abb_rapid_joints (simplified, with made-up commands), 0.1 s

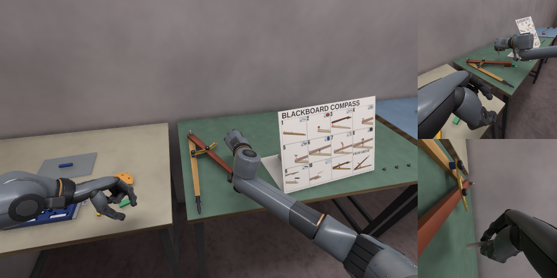R joints 23 35 -38 87 -30 -45 32, 708 -248 89, 58 -55 -60, 81 47 35, 0, tips 16 37 124, 24 56 125, 6 45 65, -13 42 58. L joints 81 97 -99 135 107 -19 18, 450 150 143, -25 -44 -86, -87 50 0, 12, tips 17 -26 124, 25 -66 125, 6 -44 75, -13 -40 66. Torso joints 646. Base. Head -10 39. Camera 134 -15 611, 76 -14 -64, -18 -98 0
T_ROB_R: MoveAbsJ [23.1,35.4,-37.9,87.1,-30.3,-44.8,32.4], v10, fine, tool0;
T_ROB_R: g_MoveTo 0.0;
T_ROB_R: Set_thumb [15.7,37.0,123.6];
T_ROB_R: Set_index [24.2,55.6,125.4];
T_ROB_R: Set_middle [5.6,44.9,65.5];
T_ROB_R: Set_ring [-13.5,42.1,58.2];
T_ROB_L: MoveAbsJ [81.1,96.5,-99.2,135.3,107.0,-19.5,17.5], v10, fine, tool0;
T_ROB_L: g_MoveTo 12.3;
T_ROB_L: Set_thumb [17.0,-26.3,123.6];
T_ROB_L: Set_index [25.3,-66.3,124.7];
T_ROB_L: Set_middle [5.6,-43.7,74.7];
T_ROB_L: Set_ring [-13.1,-40.3,66.4];
Set_torso [645.7];
Set_base [0.0,0.0,0.0];
Set_head [-10.5,39.5];

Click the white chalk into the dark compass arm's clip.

T_ROB_R: MoveAbsJ [22.9,33.8,-37.2,88.1,-28.7,-49.5,33.2], v80, fine, tool0;
T_ROB_R: Set_thumb [17.2,44.7,121.9];
T_ROB_R: Set_index [23.3,47.9,122.9];
T_ROB_R: Set_middle [5.6,44.9,65.4];
T_ROB_R: Set_ring [-13.2,41.3,58.6];
T_ROB_L: MoveAbsJ [81.0,96.5,-99.2,135.3,107.0,-19.4,17.4], v10, fine, tool0;
T_ROB_L: g_MoveTo 12.5;
T_ROB_L: Set_thumb [17.0,-26.6,123.5];
T_ROB_L: Set_index [25.4,-66.8,124.8];
T_ROB_L: Set_middle [5.6,-43.7,74.8];
T_ROB_L: Set_ring [-13.3,-39.9,66.1];
Set_head [-10.4,39.5];
